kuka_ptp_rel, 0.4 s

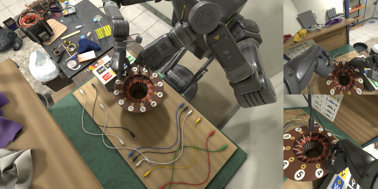R joints 87 37 -73 105 70 -68 54, 510 -44 181, -10 26 -96, 94 34 -1, 13, tips 17 27 106, 17 66 108, 6 44 74, -10 40 66, -21 39 60. L joints 106 35 -58 105 72 -89 72, 497 69 406, 16 -38 -91, -98 1 -17, 0, tips 18 -42 106, 19 -51 107, 7 -45 63, -10 -43 56, -22 -42 51. Torso joints 262. Base. Camera 688 290 832, -23 -29 -93, -74 67 -2

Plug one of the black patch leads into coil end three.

R: PTP_REL {A1 -0.01, A2 0.01, A3 0.00, A4 0.10, A5 -0.05, A6 -0.02, A7 0.09}
R: GRIP(5.6)
R: SET_thumb({thumb_x 0.0, thumb_y 5.1, thumb_z 0.0})
R: SET_index({index_x 0.6, index_y -6.1, index_z 0.1})
